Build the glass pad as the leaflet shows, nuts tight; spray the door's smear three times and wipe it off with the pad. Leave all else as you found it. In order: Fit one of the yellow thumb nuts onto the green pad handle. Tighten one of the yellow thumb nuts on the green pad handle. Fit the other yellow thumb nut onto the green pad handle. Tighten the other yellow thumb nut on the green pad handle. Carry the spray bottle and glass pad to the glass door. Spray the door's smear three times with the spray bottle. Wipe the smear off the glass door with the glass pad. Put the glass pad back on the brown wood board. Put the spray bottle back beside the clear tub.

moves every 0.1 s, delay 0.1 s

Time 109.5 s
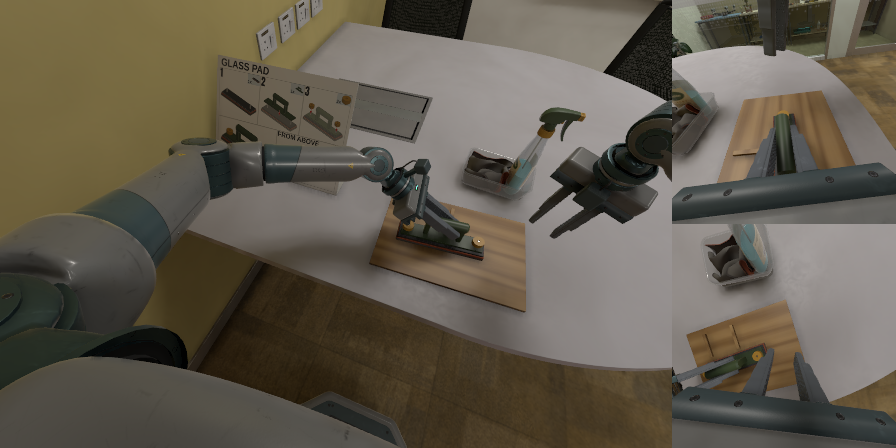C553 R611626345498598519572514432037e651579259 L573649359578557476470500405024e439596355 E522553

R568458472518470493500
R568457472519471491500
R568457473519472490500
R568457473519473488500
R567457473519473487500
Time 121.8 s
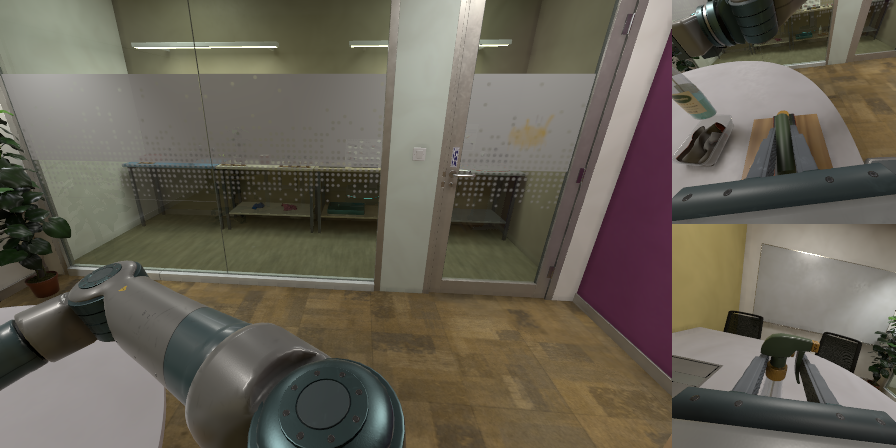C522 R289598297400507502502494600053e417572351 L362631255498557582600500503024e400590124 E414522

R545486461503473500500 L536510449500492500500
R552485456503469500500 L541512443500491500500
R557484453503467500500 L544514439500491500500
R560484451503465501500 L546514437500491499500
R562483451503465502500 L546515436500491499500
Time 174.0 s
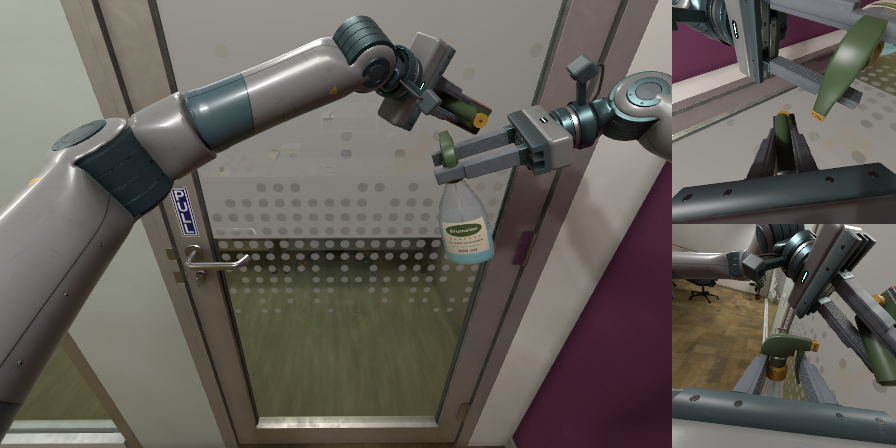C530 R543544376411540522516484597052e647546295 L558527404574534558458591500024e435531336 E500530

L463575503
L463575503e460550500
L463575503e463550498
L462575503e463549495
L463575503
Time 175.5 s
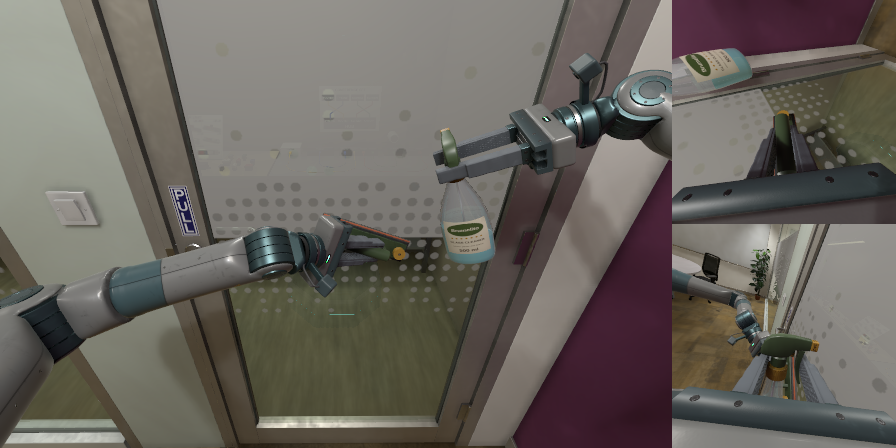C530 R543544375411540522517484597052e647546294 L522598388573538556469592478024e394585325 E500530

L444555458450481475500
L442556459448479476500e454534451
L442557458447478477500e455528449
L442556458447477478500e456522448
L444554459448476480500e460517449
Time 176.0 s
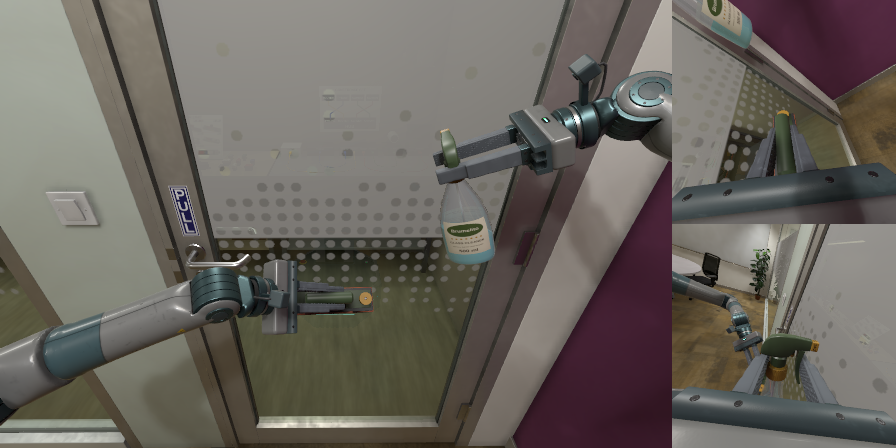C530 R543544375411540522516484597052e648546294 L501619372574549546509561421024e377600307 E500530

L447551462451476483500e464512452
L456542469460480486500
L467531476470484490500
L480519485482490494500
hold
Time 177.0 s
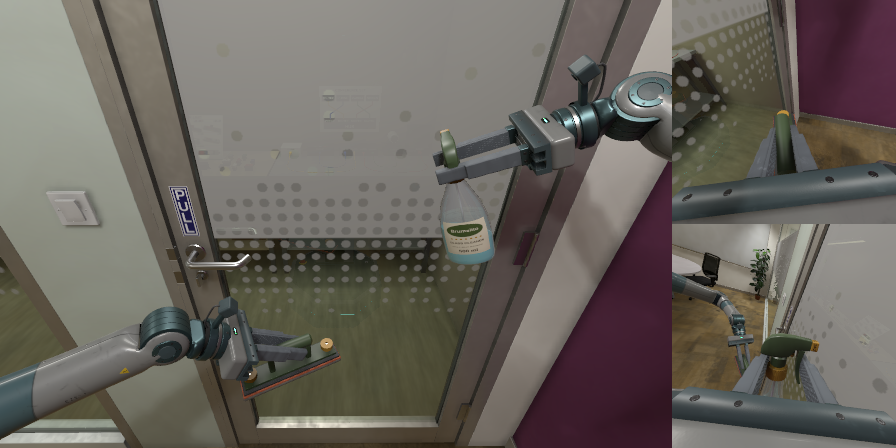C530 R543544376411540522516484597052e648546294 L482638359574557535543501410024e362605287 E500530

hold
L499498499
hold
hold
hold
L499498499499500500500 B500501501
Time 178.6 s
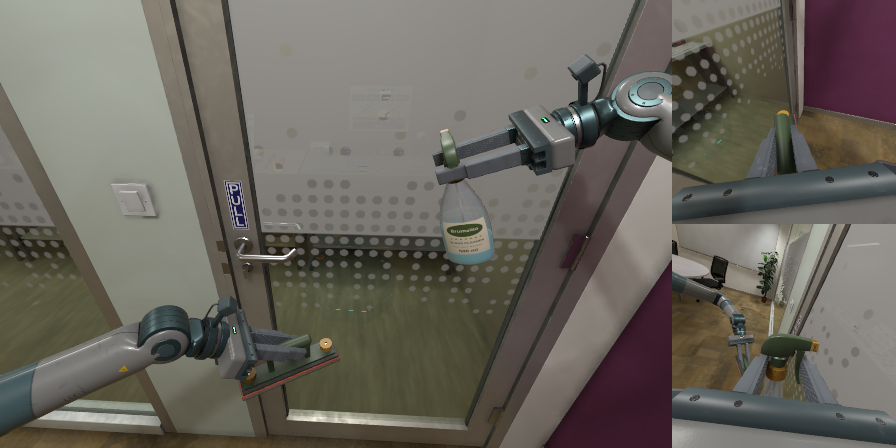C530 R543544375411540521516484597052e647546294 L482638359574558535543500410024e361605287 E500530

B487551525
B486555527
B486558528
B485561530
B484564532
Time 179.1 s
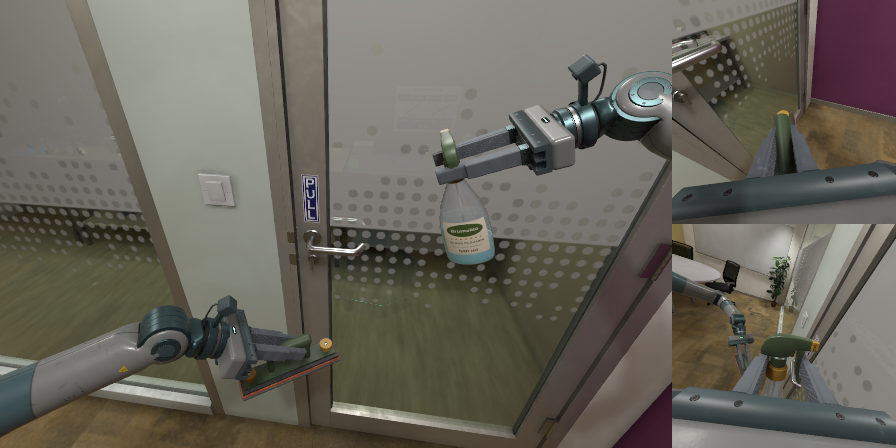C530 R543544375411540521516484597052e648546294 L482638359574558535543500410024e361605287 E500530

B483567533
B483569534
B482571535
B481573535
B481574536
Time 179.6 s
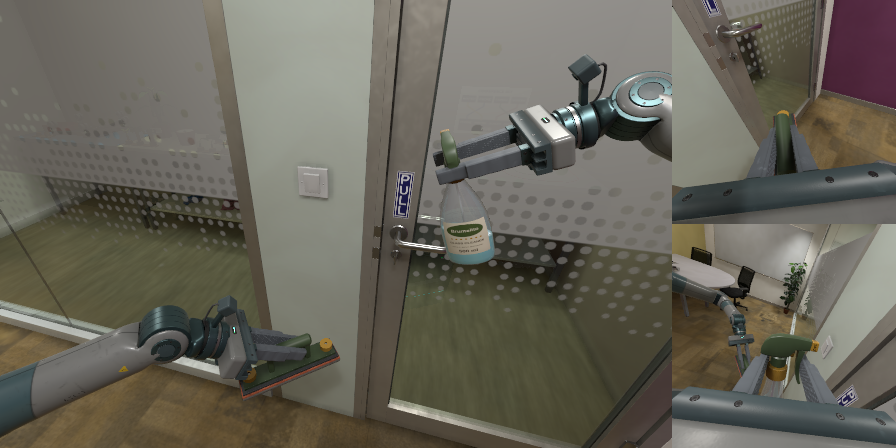C530 R543544375411540521516484597052e648546294 L482638359574558535543500410024e362605287 E500530

B481575537
B481575537
B481576537
B481576537
B480575537
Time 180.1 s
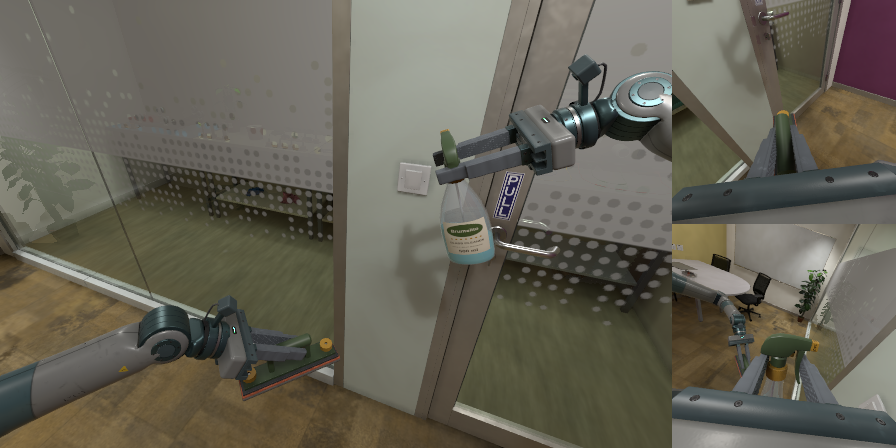C530 R543544375411540521516484597052e648546294 L482638359574558535543500410024e362605287 E500530

B480574537
B481573536
B482572535
B483571534
B483569534
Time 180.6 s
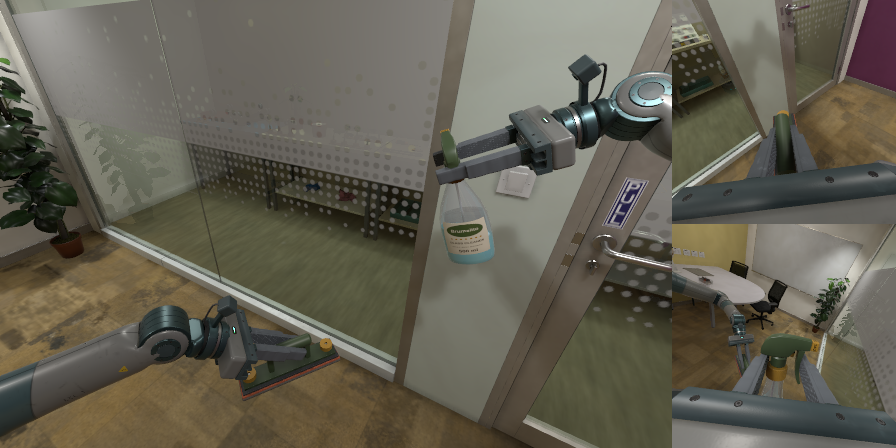C530 R543544375411540522516484597052e648546294 L482638359574557535543500410024e362605287 E500530

B483566533
B484563531
B485560529
B486557528
B487554527
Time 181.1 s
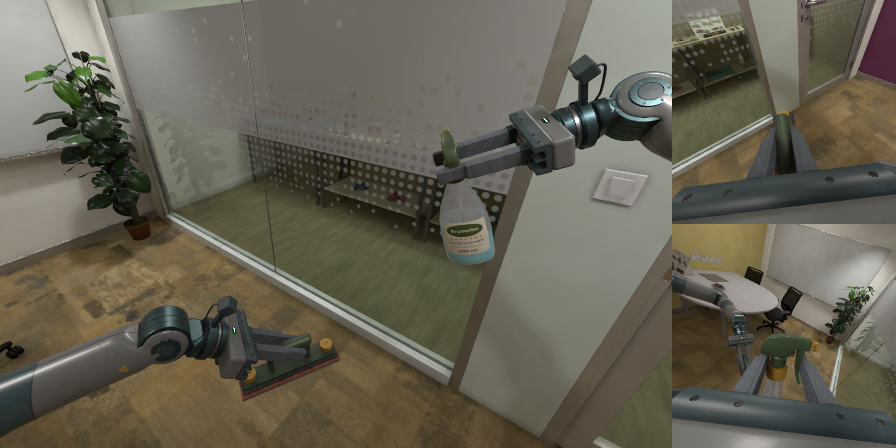C530 R543544375411540522516484597052e648546294 L482638359574557535543500410024e362605287 E500530

B488550524
B489546522
B490541520
B491537519
B492533516
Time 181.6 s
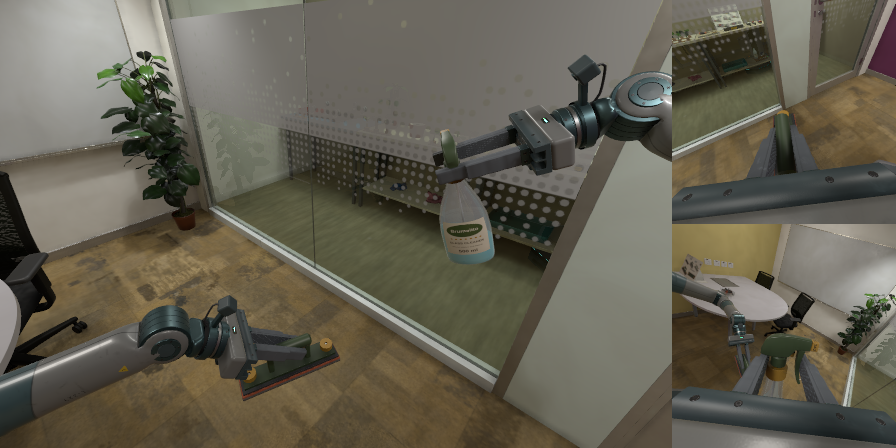C530 R543544376411540522516484597052e648546294 L482638359574557535543500410024e362605287 E500530

B493528514
B495523511
B496518509
B497513506
B498508504
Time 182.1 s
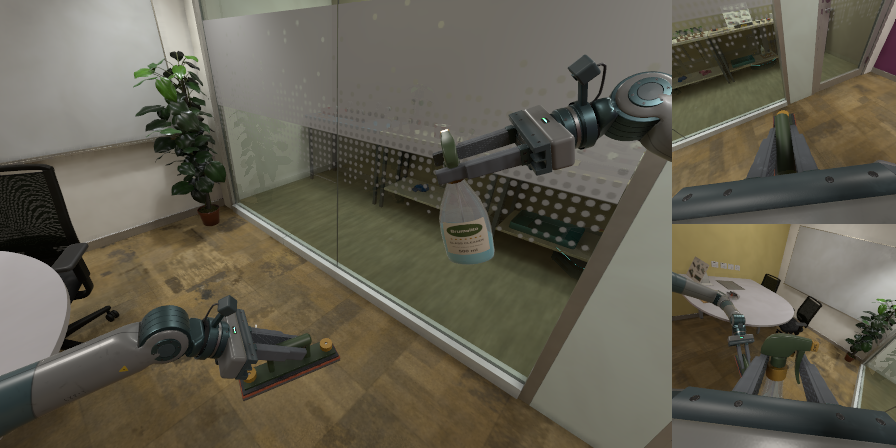C530 R543544376411540522516484597052e648546294 L482638359574557535543500410024e362605287 E500530

hold
B499503502
B499507503
B497513506
B496518508
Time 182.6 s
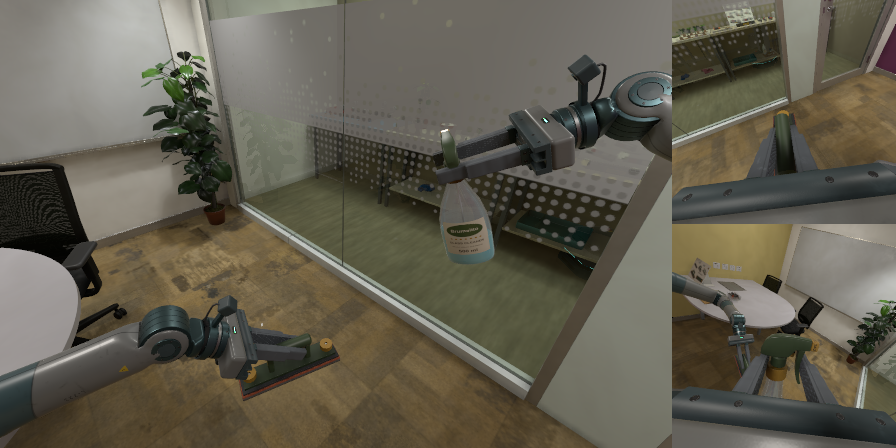C530 R543545376411540522517484597052e647546294 L482638359574558535543500410024e361605287 E500530

B494523511
B494528513
B492532515
B491536517
B490541520
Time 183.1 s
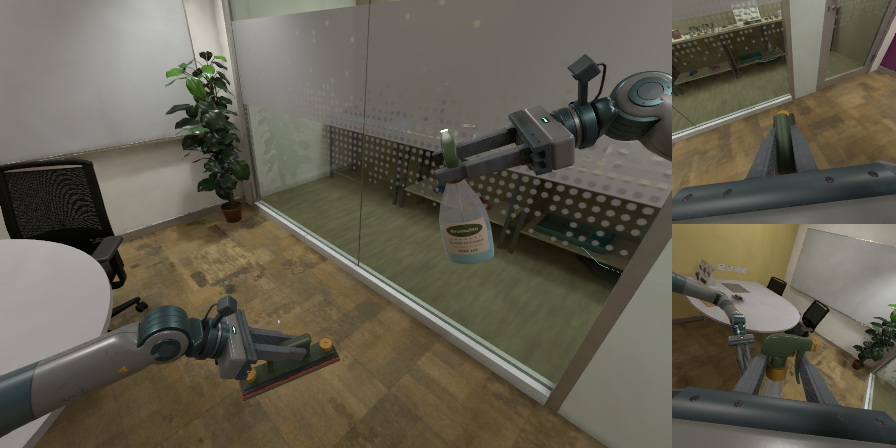C530 R543544375411540522516484597052e647546294 L482638359574558535543500410024e361605287 E500530

B489546522
B488550523
B487553525
B486556527
B485560529
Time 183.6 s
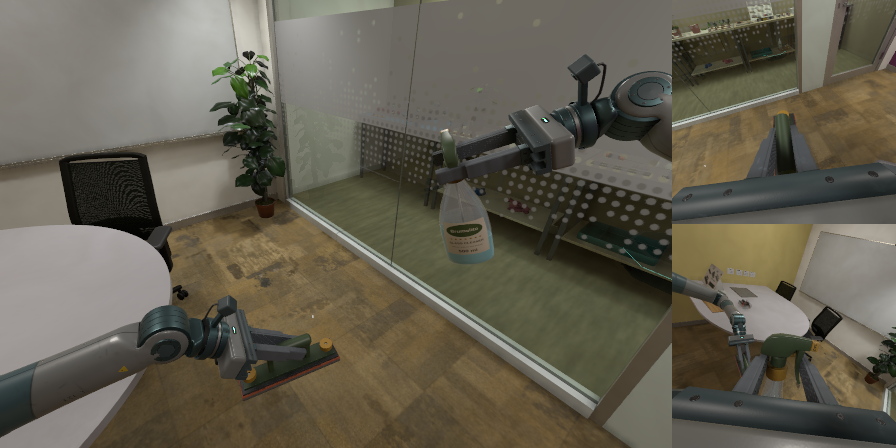C530 R543544375411540521516484597052e648546294 L482638359574558535543500410024e361605287 E500530

B484563530
B483566532
B483568533
B482570534
B481572534
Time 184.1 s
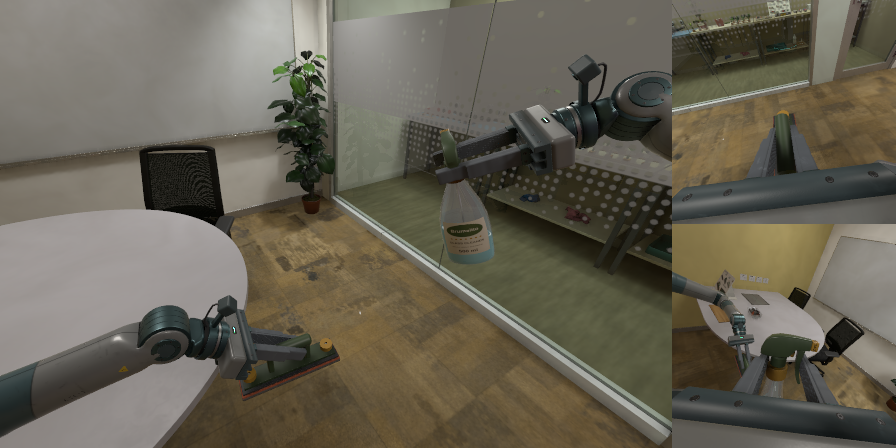C530 R543544375411540521516484597052e648546294 L482638359574558535543500410024e362605287 E500530

B481574535
B481575536
B481575537
B480575537
B480576536
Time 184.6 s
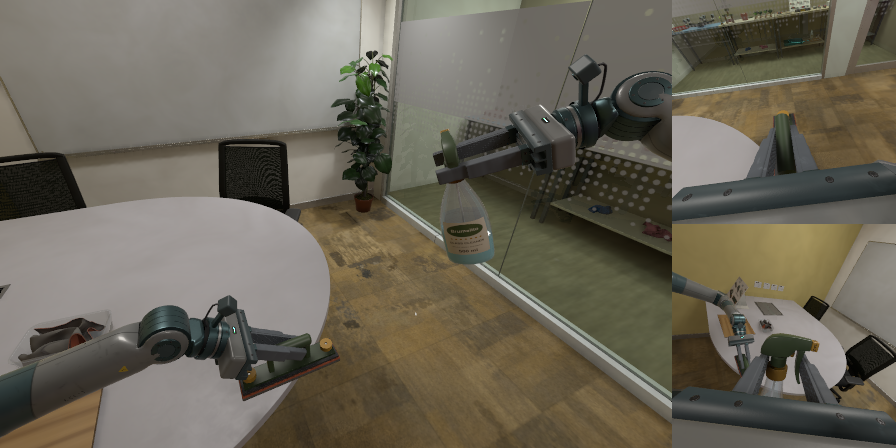C530 R543544375411540521516484597052e648546294 L482638359574558535543500410024e362605287 E500530

B480576536
B481575536
B481574536
B482573535
B482571534
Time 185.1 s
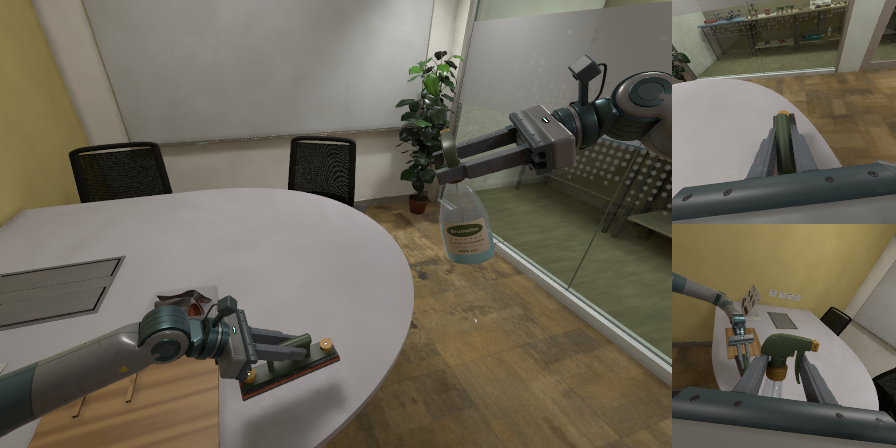C530 R543544375411540521516484597052e648546294 L482638359574558535543500410024e362605287 E500530

B482569533
B483567532
B484564531
B484561530
B485558528
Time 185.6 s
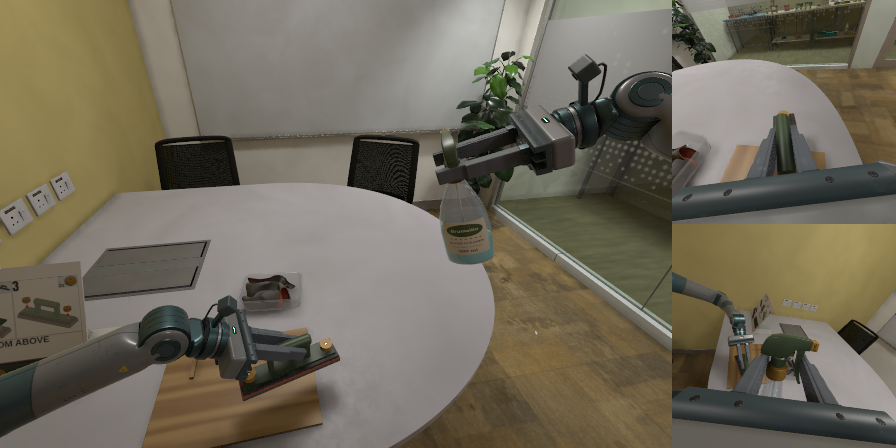C530 R543544375411540522516484597052e648546294 L482638359574557535543500410024e362605287 E500530

B487555526
B488552524
B488548523
B489543521
B490539519
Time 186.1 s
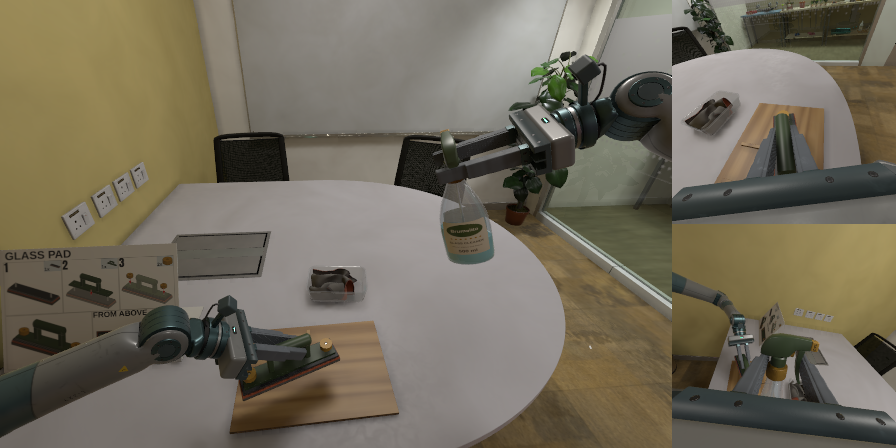C530 R543544376411540522516484597052e648546294 L482638359574557535543500410024e362605287 E500530

B492535516
B493530514
B494525512
B495520510
B497515507
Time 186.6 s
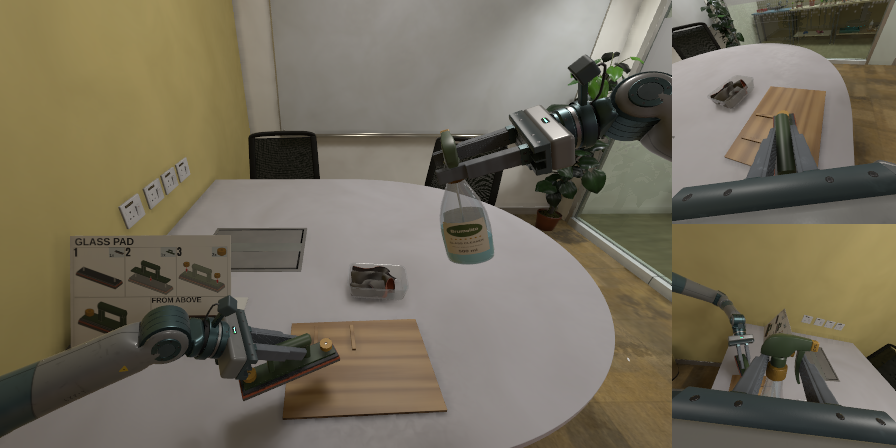C530 R543544376411540522516484597052e648546294 L482638359574557535543500410024e362605287 E500530

B498510505
hold
hold
hold
hold
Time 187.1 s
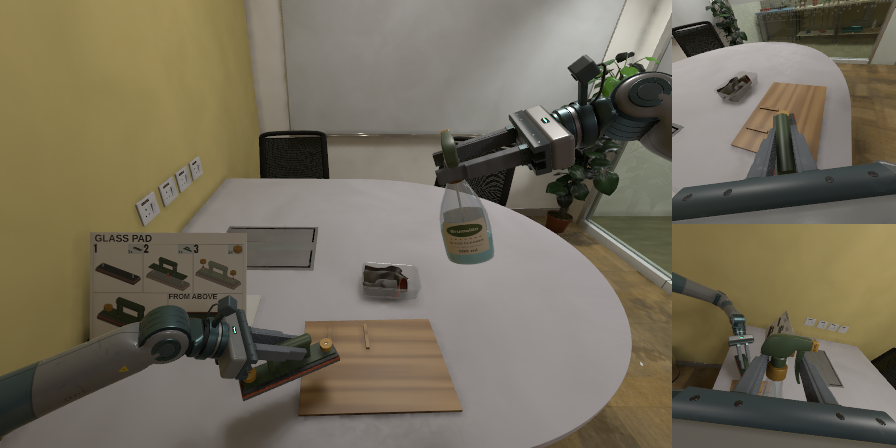C530 R543544376411540522516484597052e648546294 L482638359574557535543500410024e362605287 E500530

hold
hold
hold
hold
R501503502500502500500 L505500501500501500500
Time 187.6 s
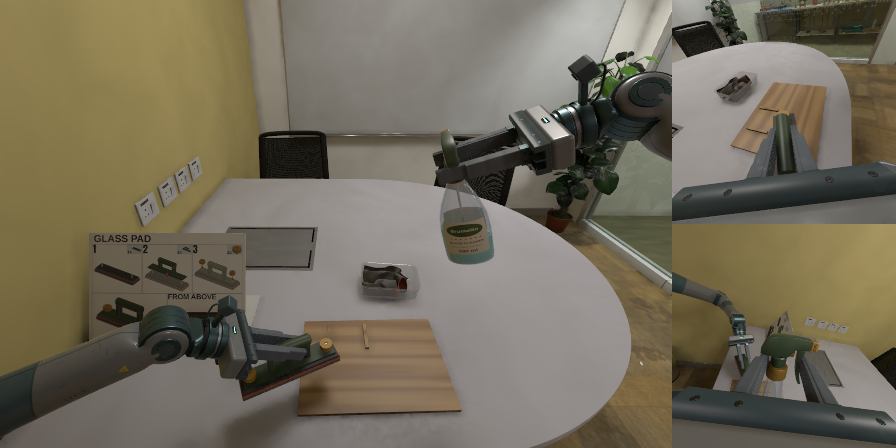C530 R543544376411540522516484597052e648546294 L482638359574558535543500410024e362605287 E500530

R502509507501505502500 L511501503500503500500
R505520514502509504500 L521503506500505500500
R507530522503514506500 L531505510500508500500
R510541531503519508500 L544508515500511500500
R513551538504523511500 L554510519500513501500
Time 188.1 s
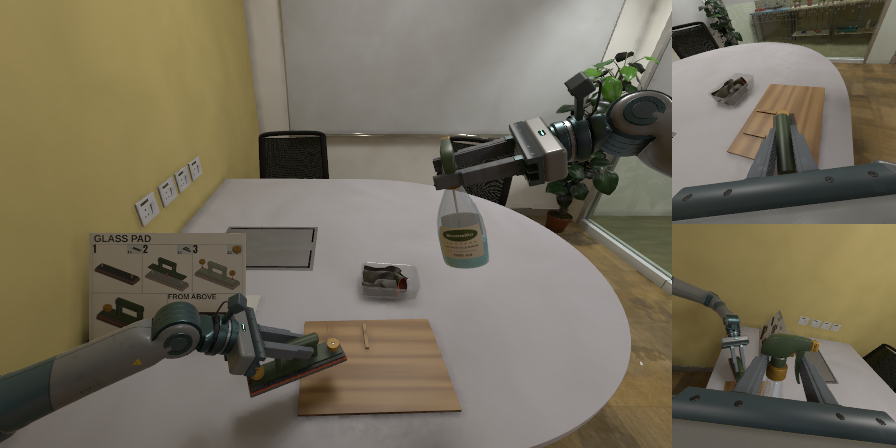C530 R544549379411536529524484596052e650550292 L487639361575558531539499408024e366607291 E500530

R515558543504526513500 L561512521500515501500
R517562546505528514500 L564513522501516500500
R518563547505529515500 L561515521501515500500
R517561548506529515500 L555516518501514499500
R515553547506529514500e486501522 L543517514501511500500
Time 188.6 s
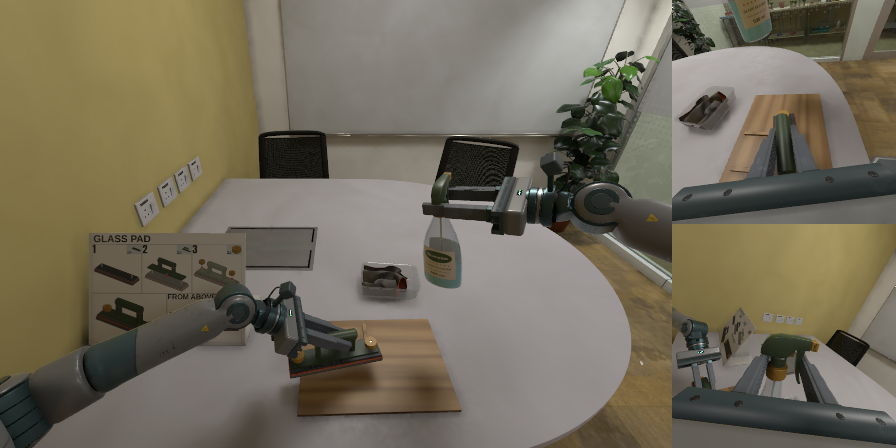C530 R549571396422520559557486581052e652561288 L509645369580558516520499402024e386611308 E500530

R514544547505528512500e480493531 L533518511501508500500e541507518
R514535551503530509500 L521520507501505500500e529507510
R514527557502532505500 L512520504
R512519562500534503500 L506519501
R510512565499535500500 L502515500
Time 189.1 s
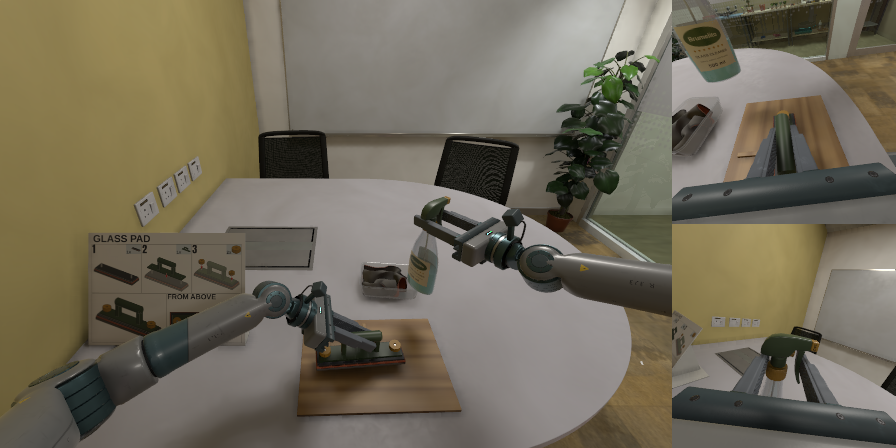C530 R554589416447504584584493554052e645561298 L522652373581558507508500400024e401614314 E500530

R508508564498535499500 L500510499
R507506561498534499500 L499506499500500500500
R506508553498530499500
R504511544498526500500e439505542
R503514532499520500500e449509532
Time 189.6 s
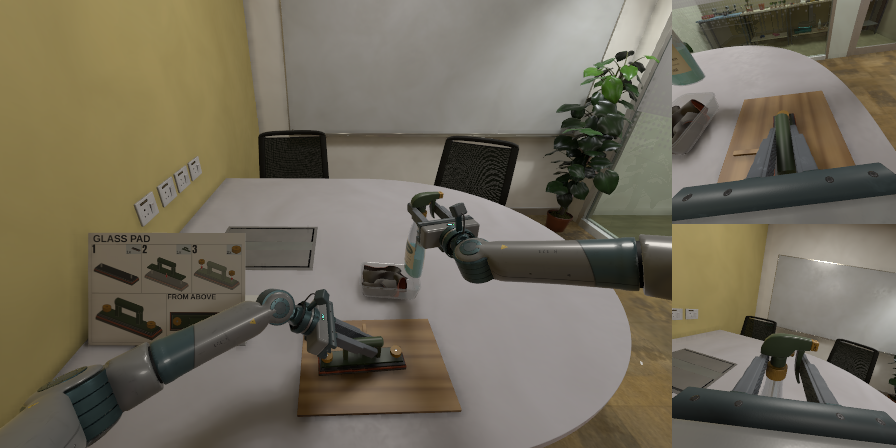C530 R558594440487505599599494513052e624557319 L523657373581558507508500400024e403616313 E500530

R501516521499514500500e461513523
R500515512e472513516 L499499499
R500513505500504500500
R500507502
hold
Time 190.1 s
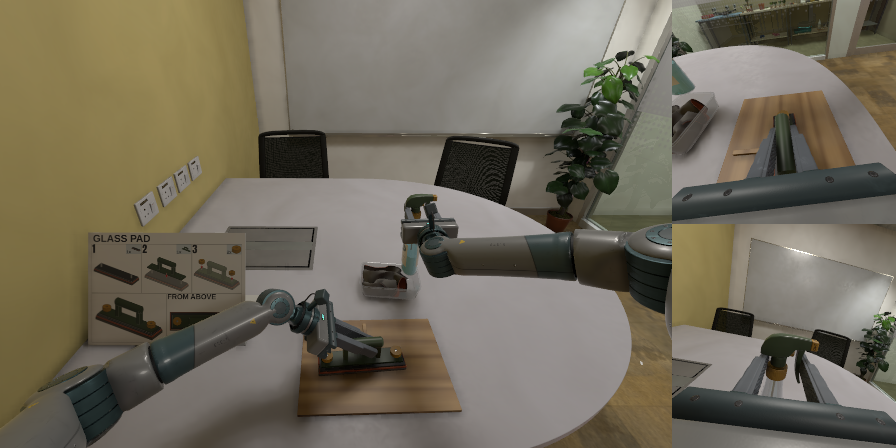C530 R559600449506506600600493495052e611560327 L523657373581558507508500400024e403616313 E500530

hold
hold
R499498499500500501500
hold
hold
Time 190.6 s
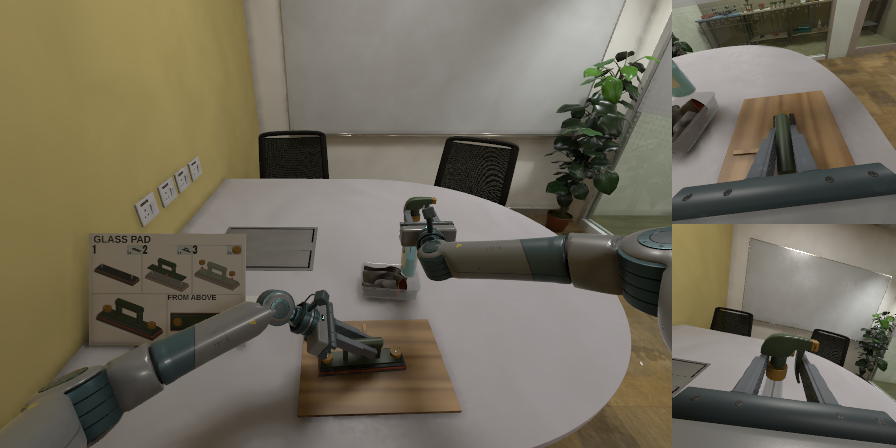C530 R559602450506506600600494494052e610562327 L523658374581558507508500400024e403617313 E500530

hold
hold
hold
R500497498
hold
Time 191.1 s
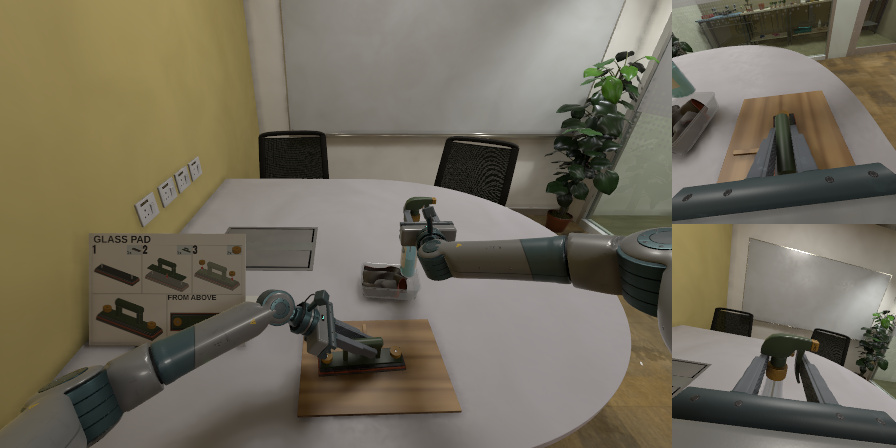C530 R559602450506506600600494494052e610562327 L523658374581558507508500400024e403617313 E500530

hold
hold
R500500499500499500500 L500499498500500500536
R501503499500498500500
R502509498500497501500 L498496498
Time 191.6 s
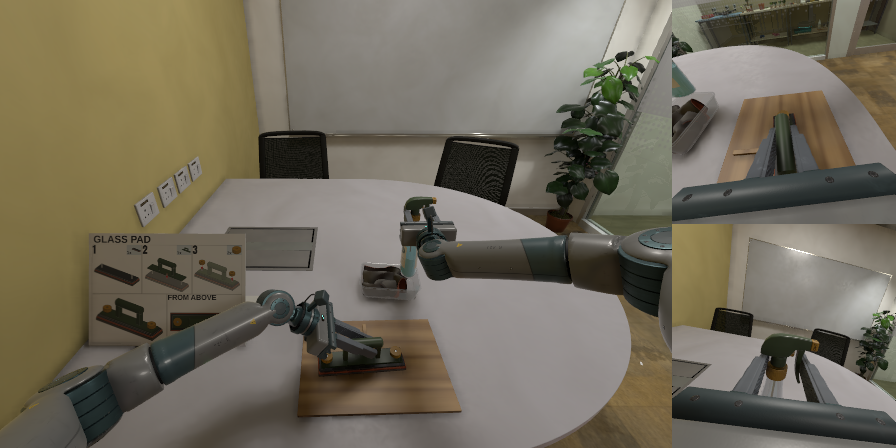C530 R559602450506506600600494494052e610562327 L523658374581558507508500400039e403617313 E500530

R503514498500496501500 L496492499
R502520498500496501500 L491483499
R502523498500496500500 L486473498
R500526498 L479460497
R500525499 L472449497
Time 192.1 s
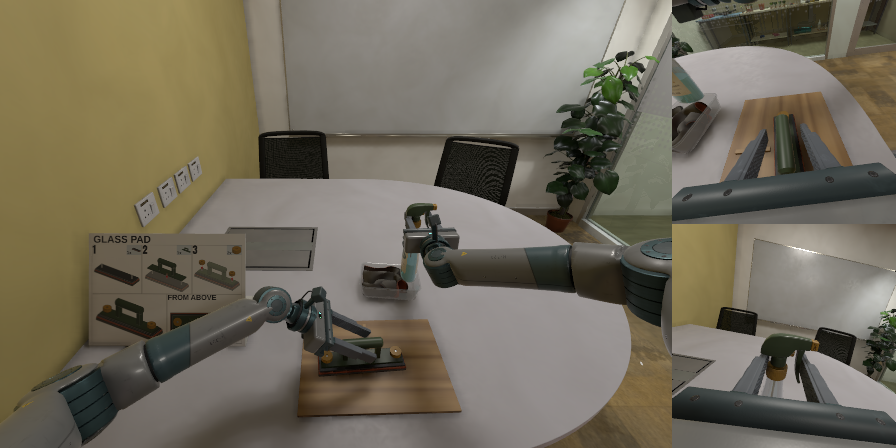C530 R560608450501506600600495499052e612566326 L521654373581558507508500400060e401615313 E500530

R499524498 L464441496
R499521498 L459437495
R499517498e492512503 L457438495
R499513499e492510503 L460443495
R500509499e493507503 L467455496
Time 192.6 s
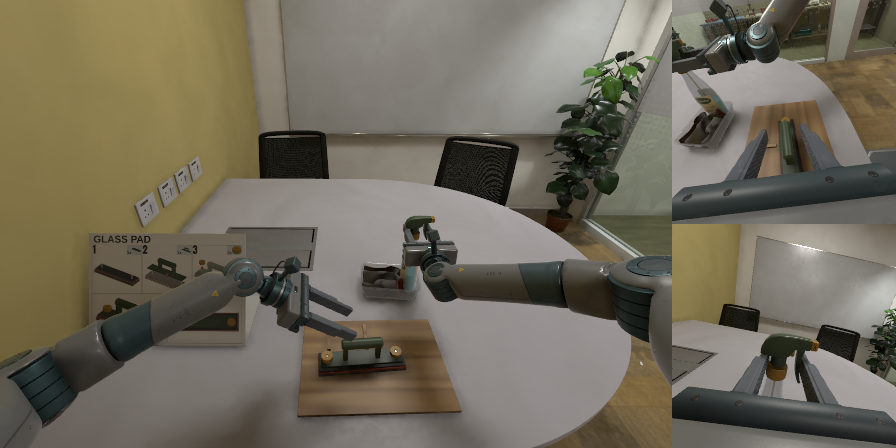C530 R560618450500506600600495500052e611572326 L508633372581558507509500400060e388604313 E500530

R500506499e494506502 L476466497
L486480497
hold
hold
hold
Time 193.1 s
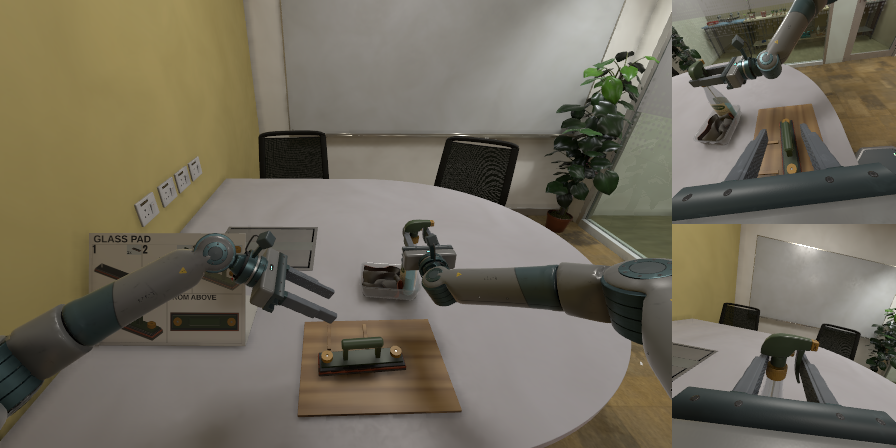C530 R560621450500506600600495500052e610574326 L499621372581558507508500400060e381597311 E500530

hold
R500500499500500500540
R500499499500500500540
R500499499500500500540
R500499499500500500520
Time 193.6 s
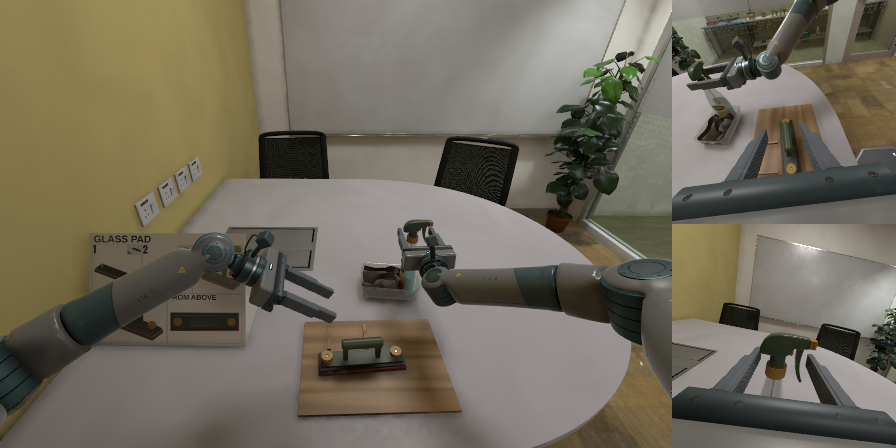C530 R560621450500506600600495500092e609574327 L499620372581558507508500400060e381597311 E500530

hold
hold
hold
hold
hold
